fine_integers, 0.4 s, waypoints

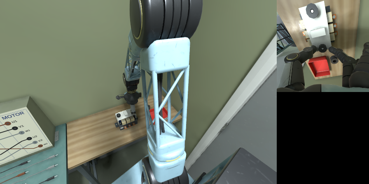R 500 -152 974, 2 -1 -100, 89 -46 3, 39, tips 0 -32 175, 30 125 157, 0 30 178, -30 125 157. Camera 8 153 1648, 61 -44 -66, -59 -81 0
49959,-15157,97409,26649,16219,212,3866,0,-3220,17545,3034,12453,15678,0,2976,17817,-3034,12466,15697

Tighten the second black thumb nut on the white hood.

49892,-15169,97401,19423,24451,286,3835,0,-3243,17553,3034,12416,15721,0,3031,17751,-3034,12506,15720
